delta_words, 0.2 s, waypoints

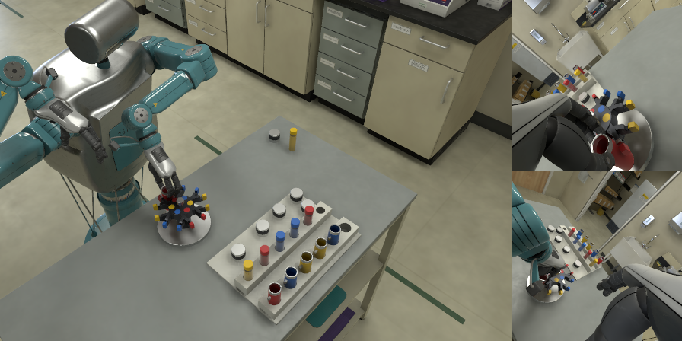R -419 694 777, 0 100 0, 90 0 -43, 96, tips 15 -12 123, 21 106 124, 4 106 125. L -254 899 832, -2 100 -2, -74 0 67, 24, tips 15 -27 124, 21 -66 125, 4 -65 125. Base. Camera 1016, 0 70 71, 100 -1 0

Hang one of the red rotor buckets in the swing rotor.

R right 1 away 1 ccw 1t500500500i500500500 L right 1 down 4 tipaway 0 close 11t500495499i500503499m500501500
